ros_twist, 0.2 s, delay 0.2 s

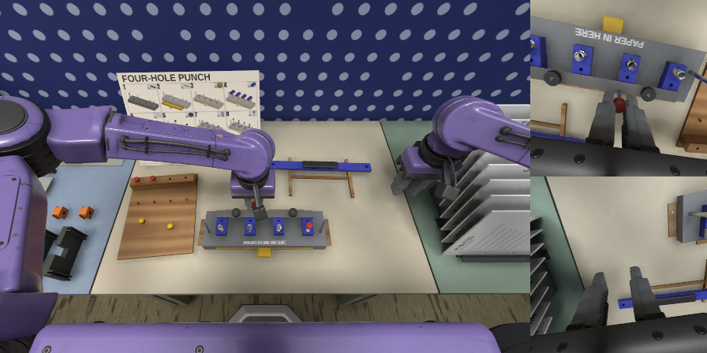R 410 -324 217, 0 0 -100, 0 100 0, 29. L 405 27 147, 0 1 -100, 0 100 1, 14. Base. Head 0 57. Camera 120 0 718, 54 0 -84, 0 -100 0

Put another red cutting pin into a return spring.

right_twist: {linear: {x: 0.000, y: 0.000, z: 0.000}, angular: {x: 0.00, y: 0.00, z: 0.00}}
right_gripper: {position: 0.030}
left_twist: {linear: {x: -0.033, y: -0.065, z: 0.001}, angular: {x: 0.00, y: 0.00, z: 0.00}}
left_gripper: {position: 0.000}
cmd_vel: {linear: {x: 0.000, y: 0.000}, angular: {z: 0.00}}
head: {pan: 0.00, tilt: 0.00}
